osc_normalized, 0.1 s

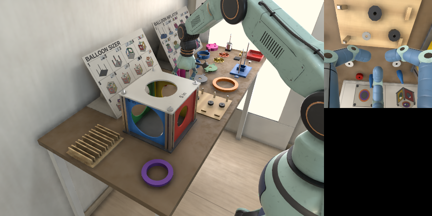R 515 -349 88, 0 0 -100, 42 91 0, 26, tips 0 -21 133, 18 11 133, -18 11 133. Base. Camera 101 562 690, 41 -68 -60, -86 -51 0

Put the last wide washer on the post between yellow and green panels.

[-0.020, -0.049, -0.097, 0.000, 0.000, 0.000, 0.63, 0.000, 0.000, 0.000, 0.000, 0.000, 0.000, 0.000, 0.000, 0.000, 0.000, 0.000, 0.000]
